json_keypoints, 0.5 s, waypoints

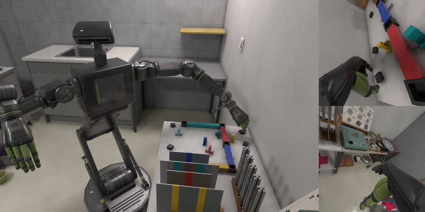R 357 -413 307, 0 0 -100, 100 0 0, 96, tips 15 -12 123, 21 106 124, 4 106 125, -13 107 122, -28 104 102. L 518 645 41, 19 46 -87, -92 38 0, 30, tips 15 -16 124, 15 -78 126, 6 -44 74, -10 -40 66, -21 -39 60. Base. Camera 1023 -381 793, -69 52 -50, 61 80 0
{"right": {"points": [356.8, -413.2, 427.4, 298.7, -413.2, 307.4, 414.6, -413.1, 307.3], "thumb": [14.9, -12.0, 123.1], "index": [21.1, 105.6, 124.2], "middle": [3.9, 106.3, 125.3], "ring": [-12.6, 106.7, 121.6], "little": [-28.2, 104.3, 102.2]}, "left": {"points": [495.2, 589.9, 144.8, 495.2, 654.1, 40.4, 541.4, 635.1, 40.6], "thumb": [14.8, -15.8, 124.2], "index": [14.9, -77.9, 125.6], "middle": [6.4, -43.7, 74.1], "ring": [-9.8, -39.8, 65.6], "little": [-21.4, -38.7, 59.5]}, "base": [0.0, 0.0, 0.000]}

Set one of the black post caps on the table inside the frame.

{"right": {"points": [356.8, -413.4, 427.9, 298.7, -413.3, 308.0, 414.7, -413.3, 307.9]}, "left": {"points": [494.3, 595.5, 137.1, 496.6, 660.4, 33.2, 541.9, 639.8, 33.2], "thumb": [14.7, -16.1, 124.2], "index": [14.8, -78.1, 125.6], "middle": [6.4, -43.7, 74.2], "ring": [-9.8, -39.8, 65.1], "little": [-21.1, -38.8, 59.1]}, "base": [0.1, -0.1, 0.000]}
